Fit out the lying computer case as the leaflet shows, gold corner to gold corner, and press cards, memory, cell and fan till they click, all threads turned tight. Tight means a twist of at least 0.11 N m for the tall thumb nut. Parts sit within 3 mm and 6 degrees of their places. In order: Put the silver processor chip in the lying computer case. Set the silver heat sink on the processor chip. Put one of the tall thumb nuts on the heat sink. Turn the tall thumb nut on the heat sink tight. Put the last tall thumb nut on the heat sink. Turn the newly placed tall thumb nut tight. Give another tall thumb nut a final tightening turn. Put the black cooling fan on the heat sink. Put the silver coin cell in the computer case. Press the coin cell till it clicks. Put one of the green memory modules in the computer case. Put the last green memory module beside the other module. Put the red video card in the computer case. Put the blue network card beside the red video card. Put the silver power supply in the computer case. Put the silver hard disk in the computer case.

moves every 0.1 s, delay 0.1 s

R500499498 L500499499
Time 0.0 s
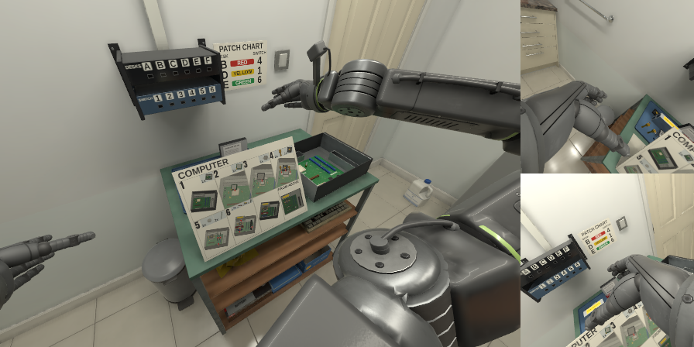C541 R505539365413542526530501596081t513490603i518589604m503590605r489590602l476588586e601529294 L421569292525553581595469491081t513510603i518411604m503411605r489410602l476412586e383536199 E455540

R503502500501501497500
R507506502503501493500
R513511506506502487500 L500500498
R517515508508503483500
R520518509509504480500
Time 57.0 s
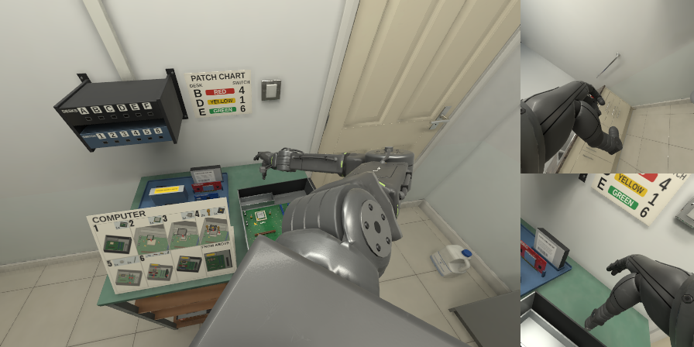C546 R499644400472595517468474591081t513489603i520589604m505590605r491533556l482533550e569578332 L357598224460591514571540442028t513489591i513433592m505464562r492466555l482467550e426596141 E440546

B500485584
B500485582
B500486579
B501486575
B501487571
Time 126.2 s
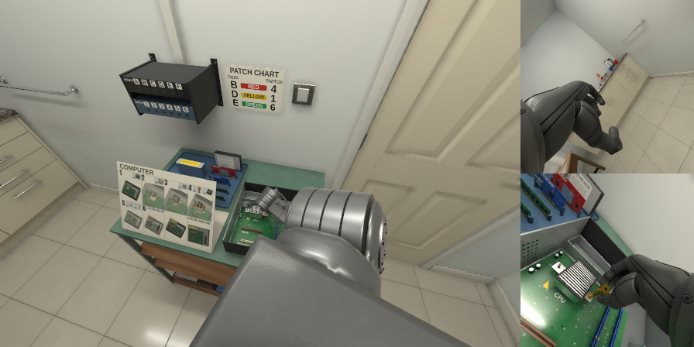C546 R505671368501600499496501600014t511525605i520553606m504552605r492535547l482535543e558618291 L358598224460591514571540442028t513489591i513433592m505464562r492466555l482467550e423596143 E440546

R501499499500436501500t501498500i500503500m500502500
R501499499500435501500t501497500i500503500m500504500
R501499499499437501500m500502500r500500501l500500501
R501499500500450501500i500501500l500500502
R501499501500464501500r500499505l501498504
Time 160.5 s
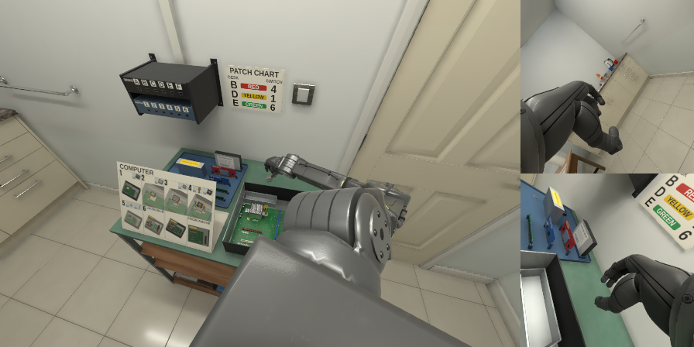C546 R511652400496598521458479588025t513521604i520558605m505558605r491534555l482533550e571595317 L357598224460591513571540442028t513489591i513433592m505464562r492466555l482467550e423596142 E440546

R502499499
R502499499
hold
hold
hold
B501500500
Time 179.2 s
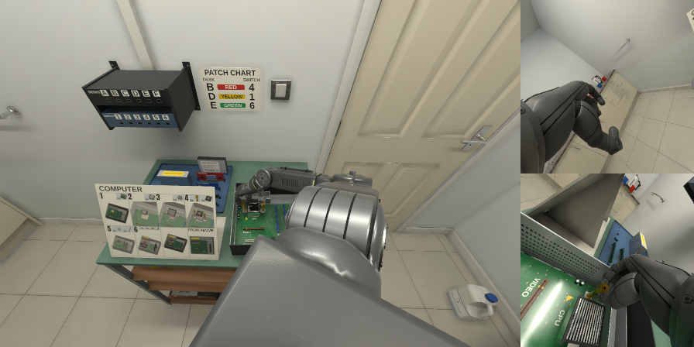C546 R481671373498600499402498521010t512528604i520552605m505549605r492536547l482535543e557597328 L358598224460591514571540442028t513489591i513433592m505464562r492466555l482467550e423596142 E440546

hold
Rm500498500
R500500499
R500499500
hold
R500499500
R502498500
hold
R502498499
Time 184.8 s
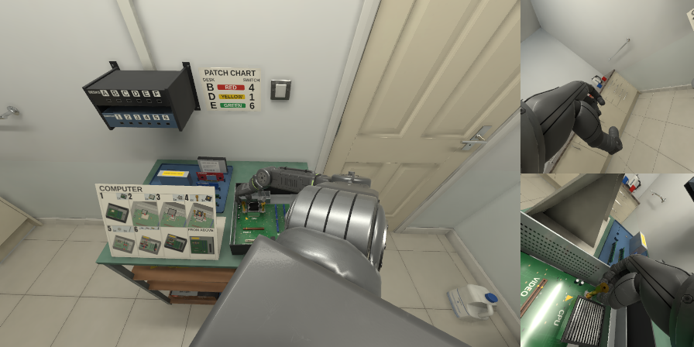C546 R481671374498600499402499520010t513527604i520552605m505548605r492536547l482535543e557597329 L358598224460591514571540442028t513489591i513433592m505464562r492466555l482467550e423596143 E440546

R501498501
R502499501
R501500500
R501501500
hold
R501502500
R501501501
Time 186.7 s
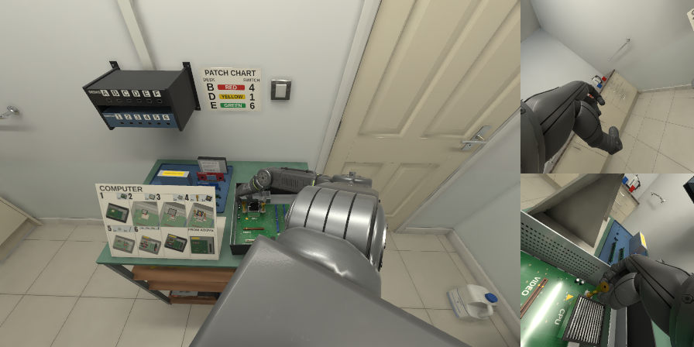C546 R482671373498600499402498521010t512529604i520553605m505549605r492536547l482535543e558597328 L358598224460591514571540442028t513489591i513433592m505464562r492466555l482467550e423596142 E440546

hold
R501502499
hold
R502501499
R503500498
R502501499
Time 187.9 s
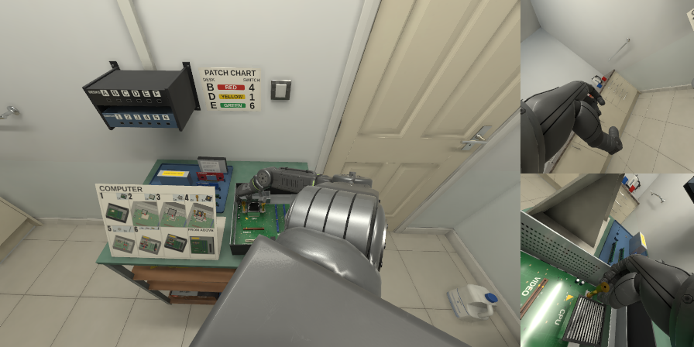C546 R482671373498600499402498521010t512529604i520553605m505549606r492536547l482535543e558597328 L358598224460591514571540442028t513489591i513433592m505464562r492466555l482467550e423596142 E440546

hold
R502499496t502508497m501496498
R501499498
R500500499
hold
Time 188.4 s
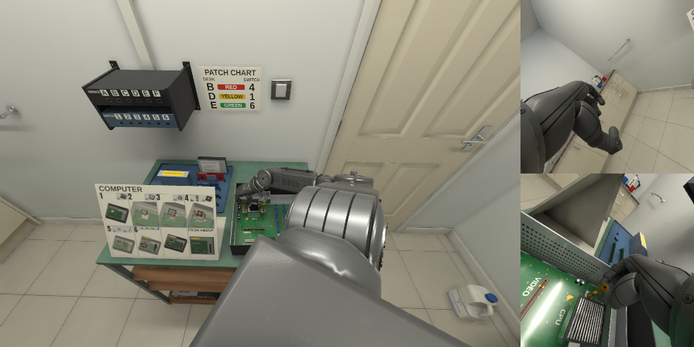C546 R482671373498600499402498521010t512528604i520553605m506550606r492536547l482535543e558597328 L358598224460591513571540442028t513489591i513433592m505464562r492466555l482467550e423596142 E440546

R501501498
hold
R501502498
hold
R501501497
R502501495
R501500495
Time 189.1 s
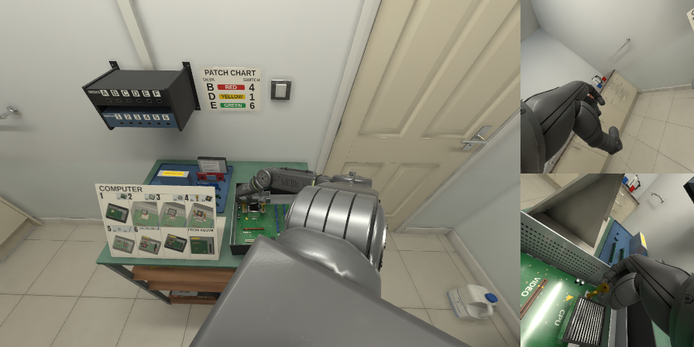C546 R481671373498600499402498521010t512528604i520552605m506549605r492536547l482535543e558597328 L358598224460591514571540442028t513489591i513433592m505464562r492466555l482467550e423596142 E440546

R500500498
R500500499
R500501499
hold
R500502498
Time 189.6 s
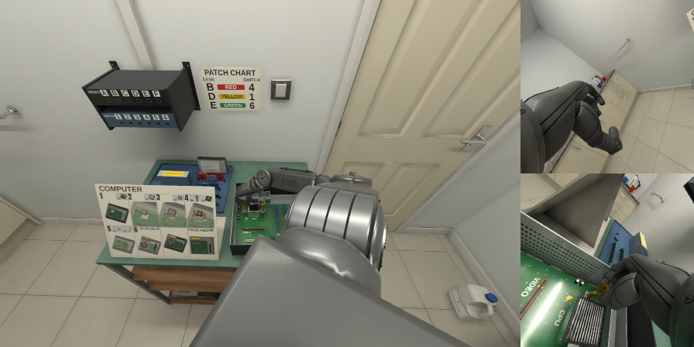C546 R481671373498600499402498521010t512527604i520552605m506549605r492536547l482535543e557597328 L358598224460591514571540442028t513489591i513433592m505464562r492466555l482467550e423596142 E440546

hold
R500500498t503510497m499498499
R500500498
R500501499
hold
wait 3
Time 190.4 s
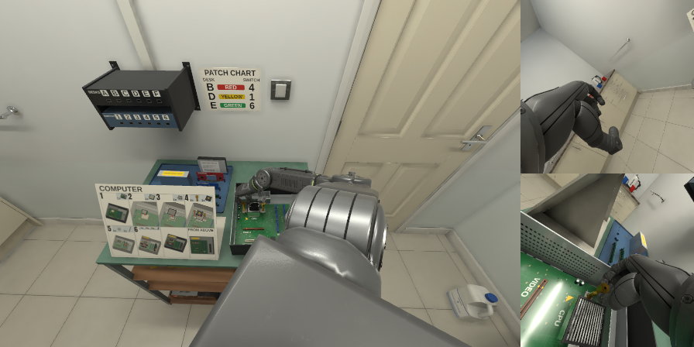C546 R481672373498600499402498520010t512527604i519551605m505548605r492536547l482535543e557598328 L357598224460591514571540442028t513489591i513433592m505464562r492466555l482467550e423596142 E440546

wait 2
R500501498
R499500498
R498499497
hold
R498498499
R500498499i499495498
R500499499
R500500499
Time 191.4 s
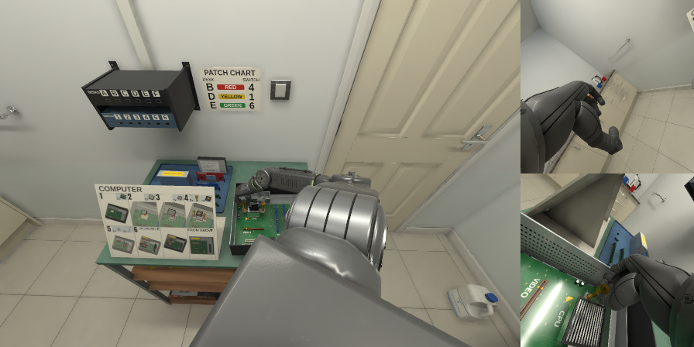C546 R481671373498600499402499520011t512526604i519551605m505548605r492536547l482535543e557597328 L357598224460591513571540442028t513489591i513433592m505464562r492466555l482467550e423596142 E440546

R500501499
hold
R499501498
R498501499
R498500500
R500499500
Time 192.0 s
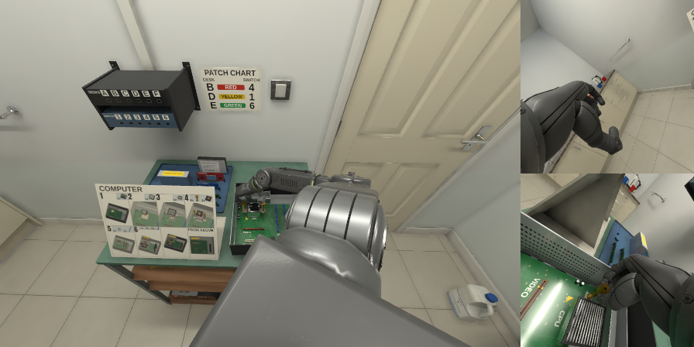C546 R480672373498600499402499520010t512526604i519551604m505548605r492536547l482535543e556598328 L357598224460591514571540442028t513489591i513433592m505464562r492466555l482467550e423596142 E440546

hold
R500500499t503512497m501500500
hold
R500501499
hold
R500500500
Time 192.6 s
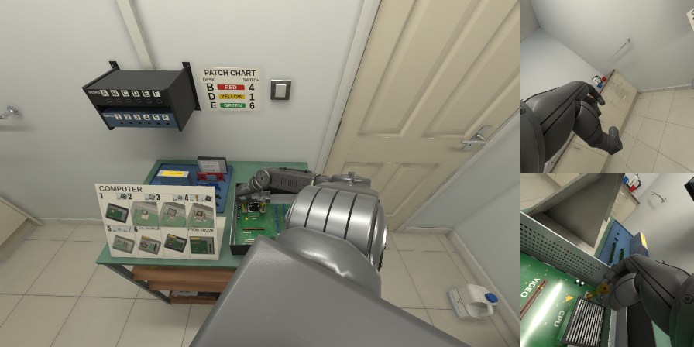C546 R481671373498600499402498520011t512527604i519551604m505548605r492536547l482535543e557598328 L357598224460591514571540442028t513489591i513433592m505464562r492466555l482467550e423596143 E440546

hold
Rm499498500
hold
R500501500
hold
hold
R501500502
R501500501
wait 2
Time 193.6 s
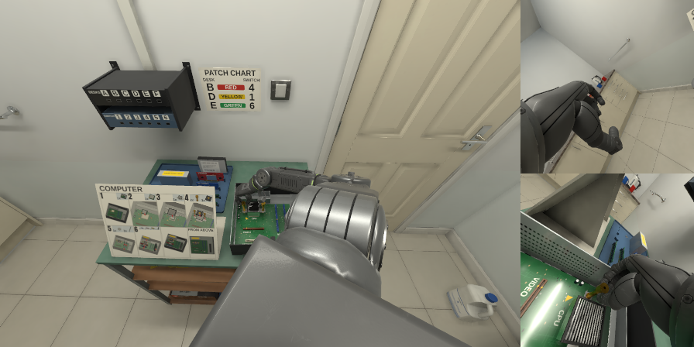C546 R481671374498600499402498520010t513527604i519551605m504548605r492536547l482535543e557598329 L358598224460591514571540442028t513489591i513433592m505464562r492466555l482467550e423596143 E440546

R501501500
R501502500
R501501501
R502500501
hold
R502500500
R501501500
Rt500510497i499492498
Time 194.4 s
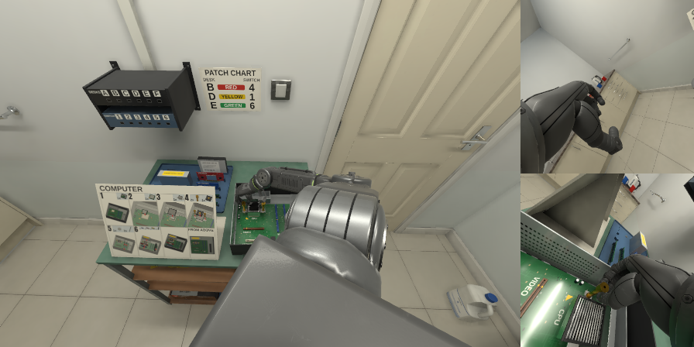C546 R481671374498600499402498520010t513528604i520552605m504548605r492536547l482535543e557598328 L358598224460591514571540442028t513489591i513433592m505464562r492466555l482467550e423596143 E440546

hold
hold
R501501500500518499500
R501501499500535499500e508515479
R500501499500549500500
R500500500501554501500
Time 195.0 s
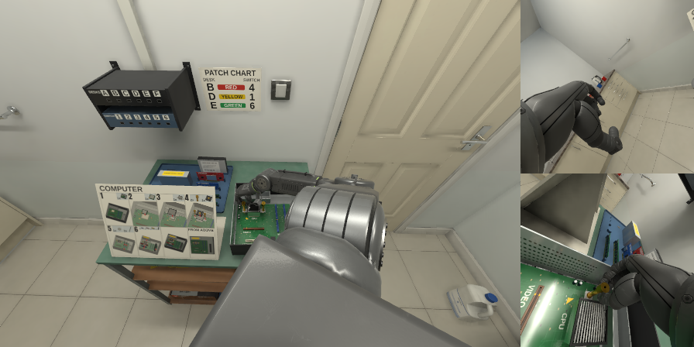C546 R481672373499600499413500549009t511528604i520552605m504548605r492536547l482535543e559602323 L358598224460591514571540442028t513489591i513433592m505464562r492466555l482467550e423596142 E440546

R501500501501555501500
R501500501502556500500t505510497m501498499
R501500501501556500500
R500500501501553499500
R500500501501537500500
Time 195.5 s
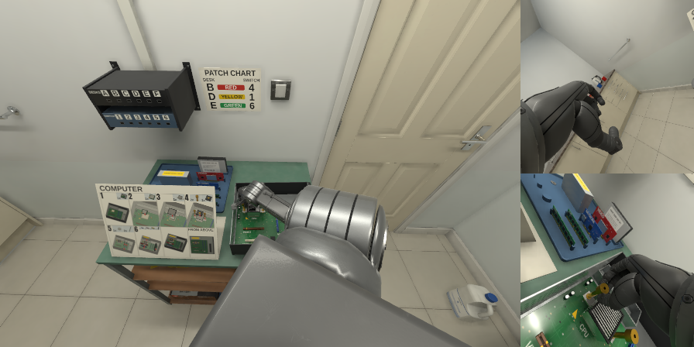C546 R482672374498600501476499597010t511526604i520550605m505547605r492536547l482535543e543623300 L358598224460591514571540442028t513489591i513433592m505464562r492466555l482467550e423596143 E440546

R500500501501520499500i499495498m500499499
hold
hold
hold
R500500501500499501500t504509498i500497499m500499500
R499500500500495501500t501503500i500499500m500499500
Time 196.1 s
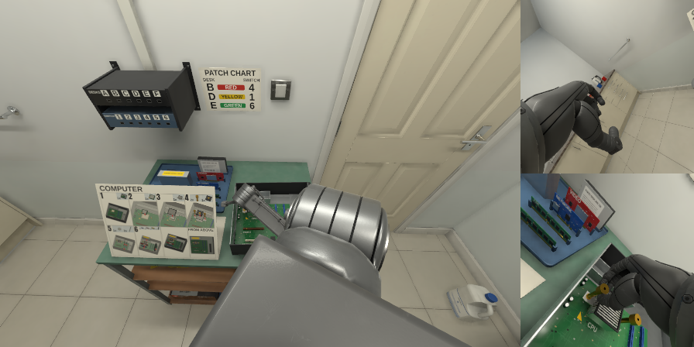C546 R482672373499600501493499600010t511526604i520550604m505548605r492536547l482535543e538625296 L358598224460591514571540442028t513489591i513433592m505464562r492466555l482467550e423596143 E440546

R499500500500479501500t500499500i500501500m500501500
R500501500500462500500t500499500
R501501500500449500500t501498500i500502500m500502500
R501500499500444500500t501498500i500503500m500502500
R501499499500443501500t500498500m500503500
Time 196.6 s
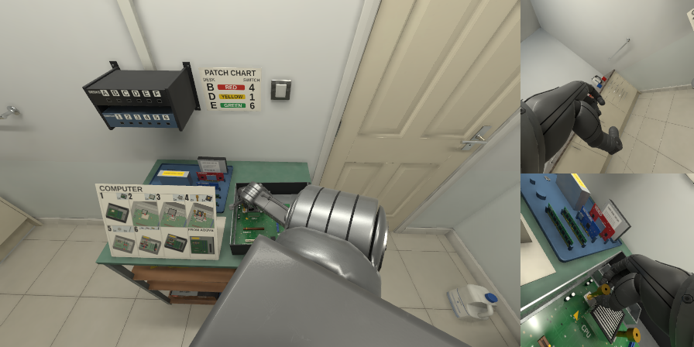C546 R481672373499600501450499587015t511523605i520552605m505550605r492536547l482535543e553616307 L358598224460591514571540442028t513489591i513433592m505464562r492466555l482467550e423596142 E440546

R501499499499443501500i500501500
R503499500499444501500
R504498503500448501500
R503497503500464501500
R501496501500481502500m500499499
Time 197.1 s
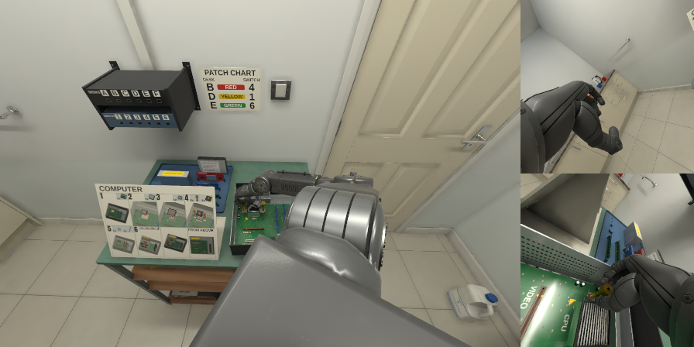C546 R481672373499600499402499522019t511522605i520554605m505553605r492536547l482535543e557595331 L358598224460591514571540442028t513489591i513433592m505464562r492466555l482467550e423596142 E440546

hold
Rm500502500r500499501l500500501
hold
Rt502505500i500502501m500498501r500498509l501498507
R500500500500501500500t502507500m500496501
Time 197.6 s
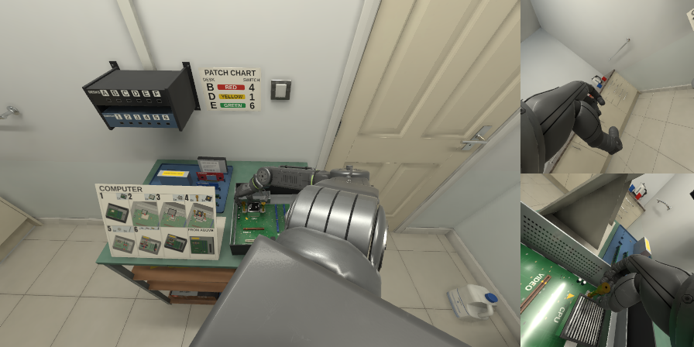C546 R481672373498600499401498512020t511522605i520554605m505554605r492535548l482535544e556595331 L358598224460591514571540442028t513489591i513433592m505464562r492466555l482467550e423596142 E440546

R500500500500502500500m500495500
R501499499500503500500t501506500m500494500
R501499499500506500500t500503499i500498499m500498499
R501500498500520499500t501508497i499495499m500497498r500500498l500500499e507499496
R500501497500535499500l500500498e511512482
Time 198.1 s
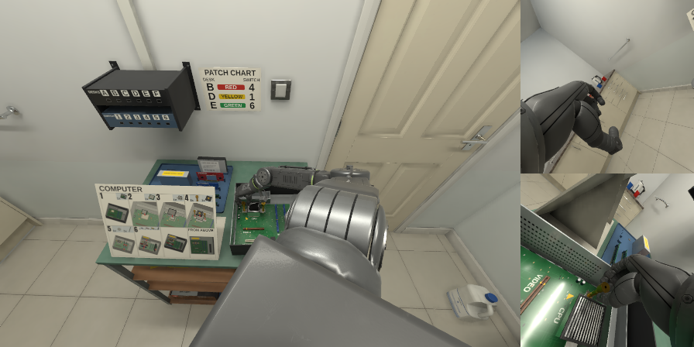C546 R481672373498600499402498517013t512527605i520555605m505550606r492534556l483533550e557594331 L358598224460591514571540442028t513489591i513433592m505464562r492466555l482467550e423596142 E440546

R499499497500547500500t501508498i500496499m500495498r500500497
R499498498501553501500t502509498i500496499l500500498
R500498500501557501500t504511497m499494498r500500498l501500498
R500498500502558500500t505512496r500500498
R500498500501558500500t505513496i499497499m499494497r500500498l500500498
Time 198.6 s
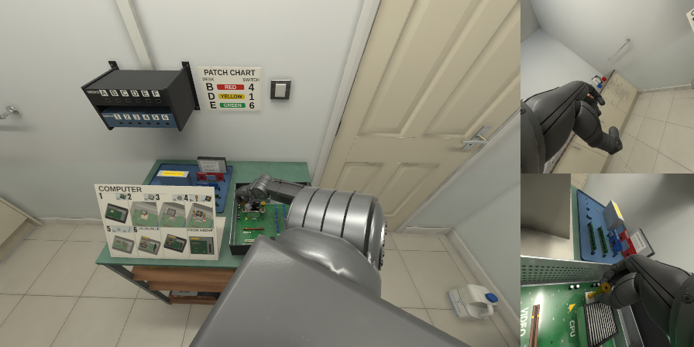C546 R481672373498600499437499577010t510528604i520552605m505549605r492534552l483533547e554613310 L357598224460591513571540442028t513489591i513433592m505464562r492466555l482467550e422596142 E440546

R499498500501555500500i499496499r500500498l500500498
R499499500501540500500m500497499r500500498
R499499500501522499500
Rr500501498l500501499
hold
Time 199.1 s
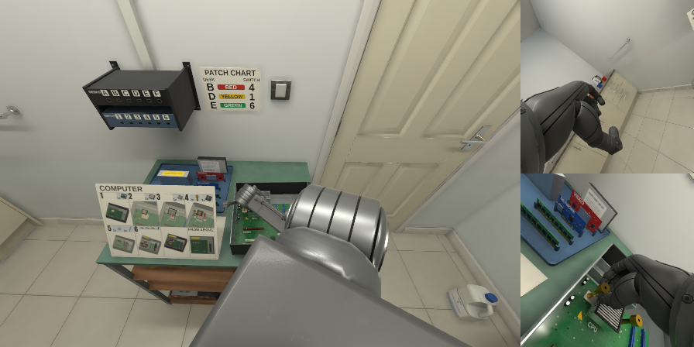C546 R482672373498600501492499600009t510528604i520552605m504547605r492534549l483533545e540624298 L358598224460591514571540442028t513489591i513433592m505464562r492466555l482467550e423596143 E440546

hold
R501500500
Rt506513496r499501499l500501499
hold
hold
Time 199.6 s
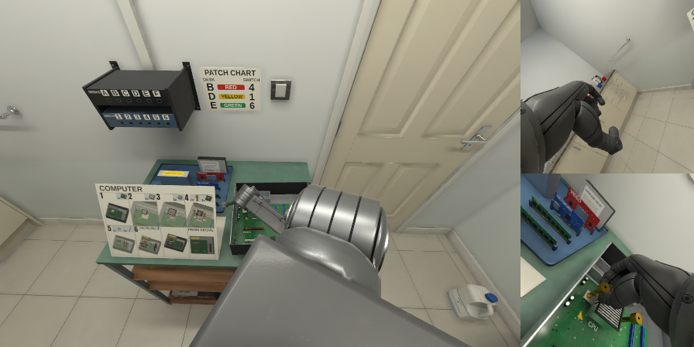C546 R482672373499600502493498600009t511528604i520552605m504547605r492535548l482534543e540624297 L358598224460591514571540442028t513489591i513433592m505464562r492466555l482467550e423596143 E440546

R499499501500499500500t504512496m500498499
R498499501500495500500t502505499i500498500m500499500
R498499501500479500500t500499500i500501500m500501500
R499499501500461500500
R499499500500448501500t500499500i500502500m500502500
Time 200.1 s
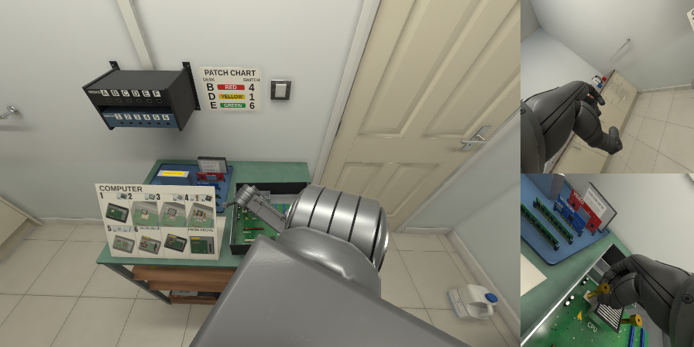C546 R481672373499600502480498598012t511526605i520553605m504548605r491535547l482535543e546621301 L358598224460591514571540442028t513489591i513433592m505464562r492466555l482467550e423596143 E440546

R500499499499444501500t500499500i500503500m500502500
R500499498499443501500t500498499i500504500m500504500
R501500498499443501500t500497499i500502500m500504499
R503500500499446500500i500499500
R505498504500450500500t500499500
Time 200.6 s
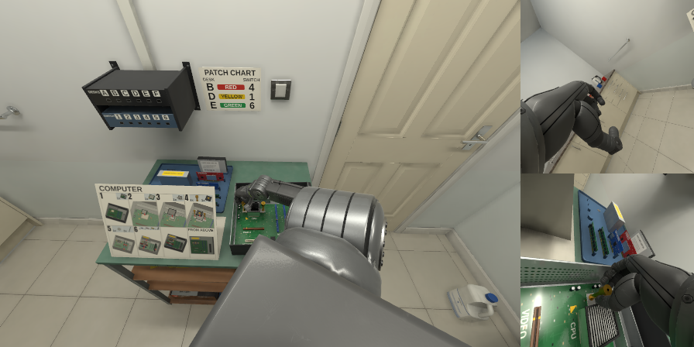C546 R480672372498600499414499550020t511522604i520556605m504553605r491535547l482535543e559597327 L357598224460591514571540442028t513489591i513433592m505464562r492466555l482467550e423596142 E440546

R504496504501463501500m500499500
Rt501501500i500501500m500502501r500500503l500499503
Ri500501500m501503501r500499503
R501499499r500499506l500499505
hold
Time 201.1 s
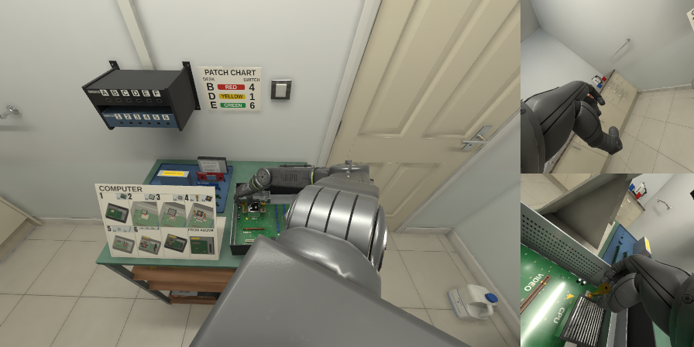C546 R481672373498600499401498512021t512522604i520556605m505555605r491535550l482534546e556592333 L358598224460591514571540442028t513489591i513433592m505464562r492466555l482467550e423596142 E440546

Rr500499504l501499503
Rr500500502
hold
Rt501503500i500497500m500496500r500500501l500500501
R501499499500501500500t501504500i500496500m500495500
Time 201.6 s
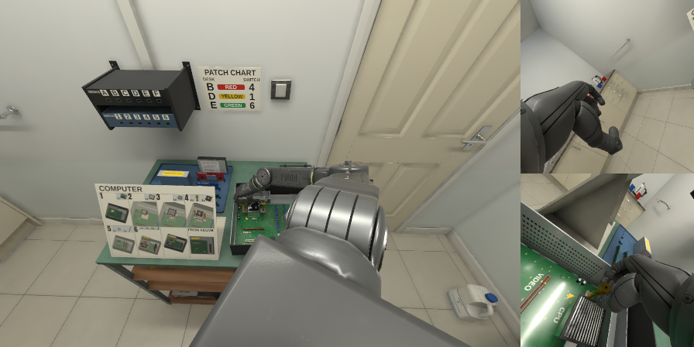C546 R481672373498600499401498512020t512523604i520555605m505555605r492534555l482533550e556592333 L358598224460591514571540442028t513489591i513433592m505464562r492466555l482467550e423596142 E440546

R501499499500502500500i500496500m500495500
R501499499500503500500t500503500m500495500
R501499499500508500500t500503500i500501500m500497500
R501500499500522499500t500501500i500499500m500499499e507501494
R500500498499536500500t501505498i499496499m500497498r500500499l500500499e511516479
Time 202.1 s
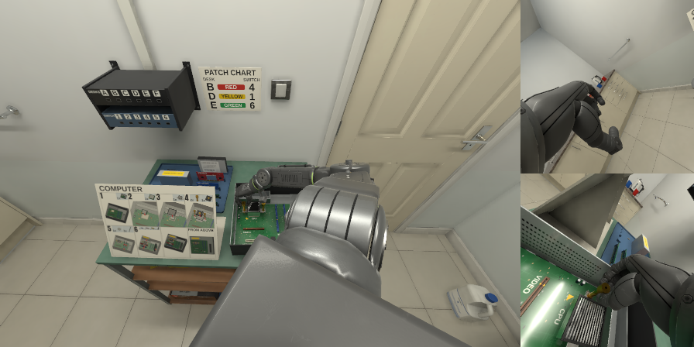C546 R481672373499600499403499523013t513526604i520554605m505551606r492534556l482533550e558591333 L358598224460591513571540442028t513489591i513433592m505464562r492466555l482467550e423596142 E440546

R499500497500547501500t501507498i499494499m500496498r500500497l501500498
R499499499501553501500t502508497
R501498500501557500500t502510497m500495498r500500498l501500498
R502498501501558500500t503511497m499494498r500500498l501500498
R501498501501558499500i499497498r500500498
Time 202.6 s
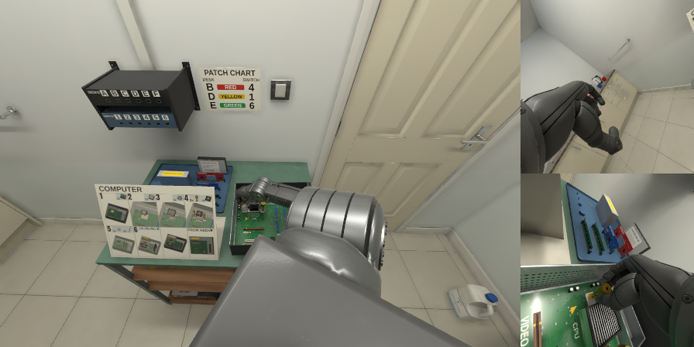C546 R481672373498600500445499583011t512527604i520551605m505550605r492534552l483533547e555613311 L358598224460591513571540442028t513489591i513433592m505464562r492466555l482467550e423596142 E440546

R501498500501554499500t503512497i499495498m499494497r500500498l500500498
R500498500501538499500m500495498r500500498l500500498
R501499500501520500500
R501499500t502512496r500500498l500501498
hold
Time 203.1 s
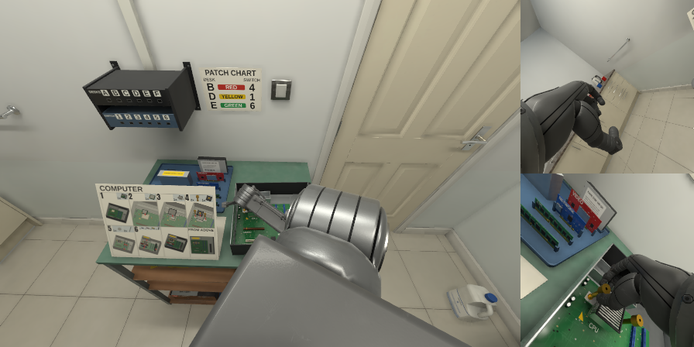C546 R482672373498600502492498600011t513526604i520550605m505549605r492533550l482533545e541624298 L358598224460591514571540442028t513489591i513433592m505464562r492466555l482467550e424596142 E440546

hold
R500499500500499499500t501509497i500497499m500497498r500501499
R500499500500495500500t500503500i500499500m500499500r500501500
R500499500500479500500t500499500i500501500m500501500r500500501
R501499500500462500500t500499500i500502500m500501500e540475529
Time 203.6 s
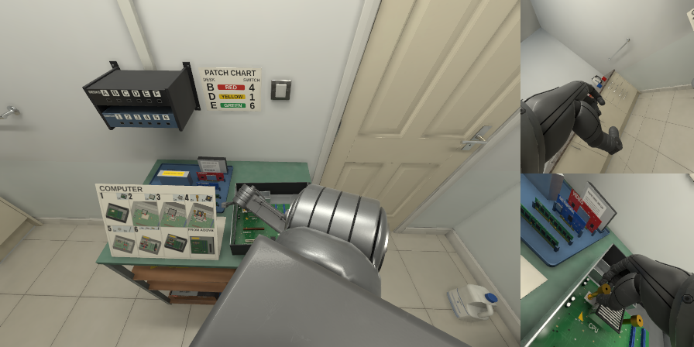C546 R481672373499600502485498599013t512525605i520551605m505550605r492534549l482534544e543623300 L358598224460591514571540442028t513489591i513433592m505464562r492466555l482467550e423596142 E440546

R502499500500449500500t500499500i500502500m500502500
R502500499499444500500t500499500i500503500m500503500
R501500499499443501500t500498500
R500500498499444501500i500502500m500503500l500500501
R503499500499448501500t500499500i500502500m500503500r500500503l500499503e501433567
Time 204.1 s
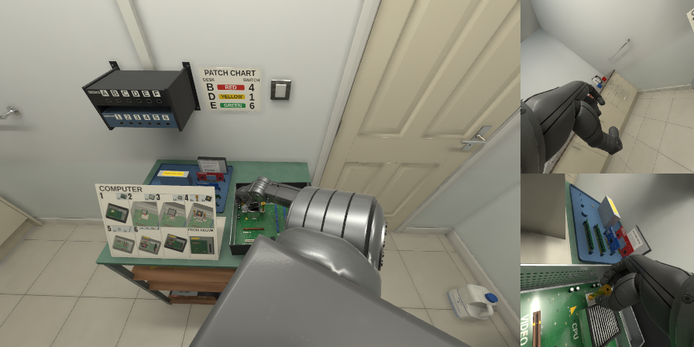C546 R480672372498600500418499557019t512522605i520554605m505554605r492534549l482534544e559601323 L357598224460591514571540442028t513489591i513433592m505464562r492466555l482467550e423596142 E440546

R505498503500453500500l500499502
R505497504500463501500l500499504
R502497501500477501500r500500502
Rl500500502
Rr500500502l501500501
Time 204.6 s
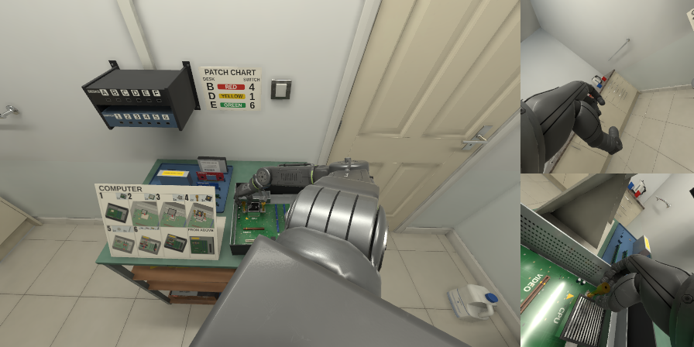C546 R481672373498600499401499512021t512522605i520556605m505556605r492534553l482532549e556591334 L358598224460591513571540442028t513489591i513433592m505464562r492466555l482467550e423596142 E440546

Rl500500501
Rr500500502
R500500499500501500500t500506500i500496500m500495500
R500499499500502500500
R501499499500503500500t500506500i500496500m500495500
R501499499500503500500t500501500i500496500m500495500
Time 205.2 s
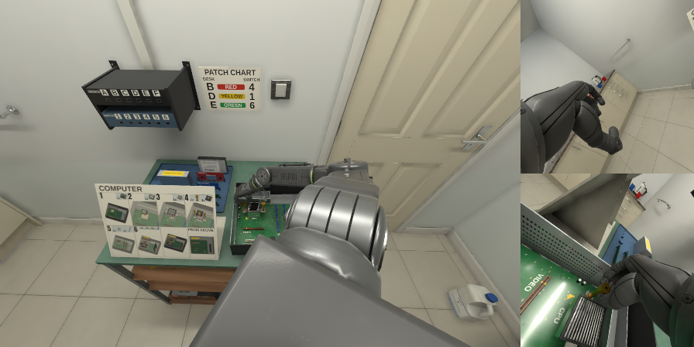C546 R481672373498600499401499514014t512526605i520553605m505551605r492534556l482532550e556591334 L358598224460591514571540442028t513489591i513433592m505464562r492466555l482467550e423596142 E440546

R501500499500511500500i500501500m500495500
R501500499500525500500t501505499i499498500m500498499e508498496
R500500497500537500500t501511497i499496499m500498498r500500498l501501499
R499499497500547501500t502514496i499493498m500496497l501501498
R499498499501553501500m500494497r500500497
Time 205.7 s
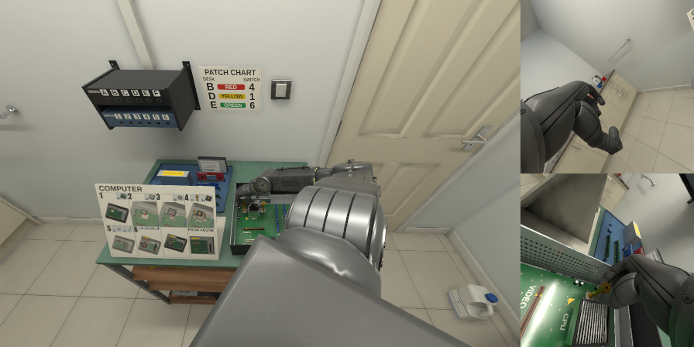C546 R481672372499600498412500548011t510527605i520551605m505551606r492534554l482533549e559594329 L358598224460591513571540442028t513489591i513433592m505464562r492466555l482467550e423596142 E440546

R501498501502557500500t505513496i499496498l500500498
R501498501502558500500i499497499r500500498l500500498
R501498500501558500500r500500498
R500498500501553500500r500500498l500501498
R500498500501537499500
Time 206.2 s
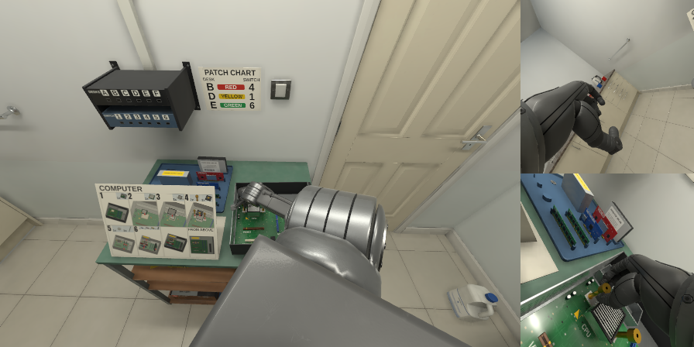C546 R481672373498600501477499597011t512527605i520551605m505550605r492534551l482534546e548620304 L358598224460591514571540442028t513489591i513433592m505464562r492466555l482467550e423596143 E440546

Rr500500498l500501498
hold
hold
Rr499501499l500501499
Rt503510497i500497499m500496498r500501499
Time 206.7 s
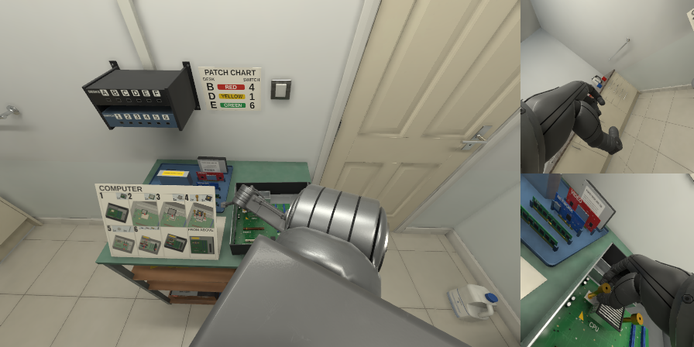C546 R481672373499600502493498600011t512527605i520551605m505550605r492534549l482535543e542623300 L358598224460591514571540442028t513489591i513433592m505464562r492466555l482467550e423596142 E440546

R500498500500499500500t501503500i500499500m500499500r501500500l500499500
R500498500500494500500t500499500i500501500m500501500r500499501l500499501
R501499500500477500500t500499500i500502500m500501500r500499501
R501499500500460501500t500499500i500502500m500502500
R502500500500448501500t500498500i500503500m500503500
R502500500499444501500t500497499i500503500m500504499
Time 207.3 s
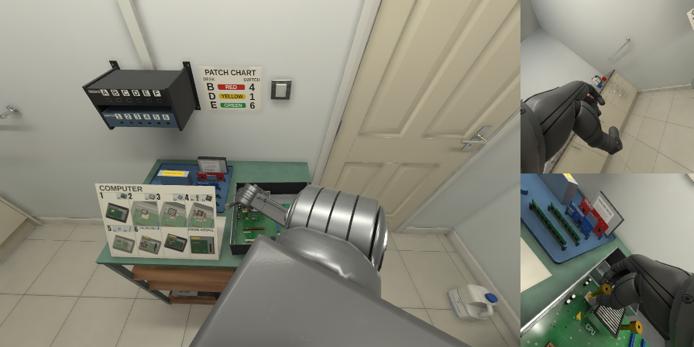C546 R481672373499600501464498593016t511524605i520553605m506553606r492533549l482534544e553616308 L358598224460591514571540442028t513489591i513433592m505464562r492466555l482467550e423596143 E440546

R501500499499443500500
R500499498499444501500t501499500m500502500r500500503l500500501
R502499500499450501500t501500500
R506498504500456500500l501498503
R506497505501465500500r500500502l501498503
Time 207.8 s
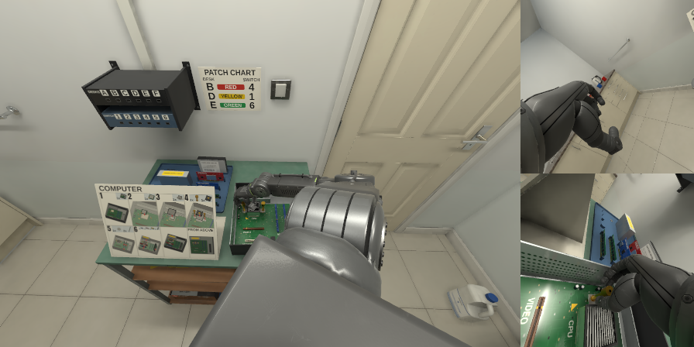C546 R480672371498600499407499537021t512522605i520556605m505556605r492533552l482534545e557589335 L357598224460591513571540442028t513489591i513433592m505464562r492466555l482467550e423596142 E440546

R502496502501477501500
Rr500500502
Rl500500501
Rl500500501
Rr499501501l500500501
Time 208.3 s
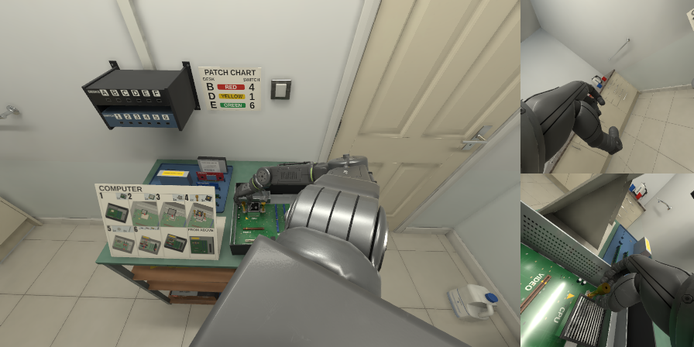C546 R481672373498600499401498512021t512522604i520556605m506556605r492533554l482532549e556589336 L358598224460591514571540442028t513489591i513433592m505464562r492466555l482467550e423596142 E440546

Rt500505500i500496500m500495500l500501502
R501500499500502500500i500495500
R501499499500503500500t500505500i500495500m500495500l500500501
R501499499500503500500t500505500i500498500m500495500
R501499499500508500500t501502499m500499499
R502500499500518500500t501506498i499496499m500497498r500500499l500500499e504492502
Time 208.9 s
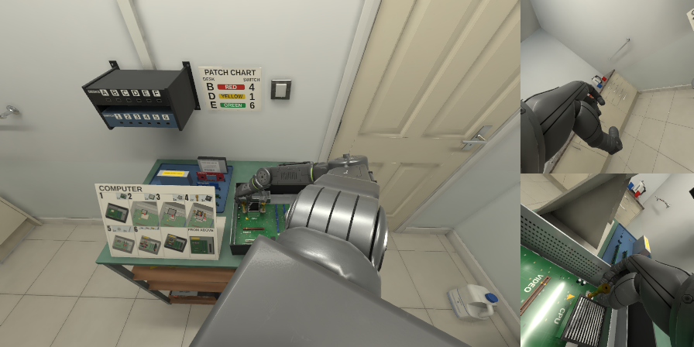C546 R481672373498600499401498515013t512526605i520552606m506551606r491534555l482533550e556588336 L358598224460591514571540442028t513489591i513433592m505464562r492466555l482467550e423596142 E440546

R500500497499529500500t501509497i499494498m499496498r500500497l501500498e508502493
R498500496499537501500t501508498e513531469
R498499497500546501500t502508498i499494498l501500498e509560444
R501499500501553500500t505511497m500496498r500500498l501500498
R503498501502557499500t506513496m500495498r500500498
